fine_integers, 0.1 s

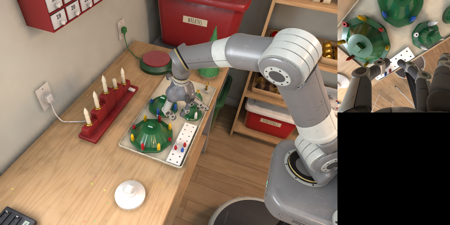R 560 -85 119, 1 0 -100, -64 -77 0, 18, tips 0 -22 176, 30 120 161, 0 20 178, -30 123 158. Camera 322 626 896, 26 -65 -72, -92 -40 3
56008,-8483,11905,29496,-10734,109,1829,0,-2165,17550,3034,11991,16132,0,1994,17769,-3034,12313,15848

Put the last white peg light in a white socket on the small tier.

53710,-3992,10096,29161,-11782,19,1868,0,-2122,17541,3034,12491,15732,0,1943,17760,-3034,12452,15745
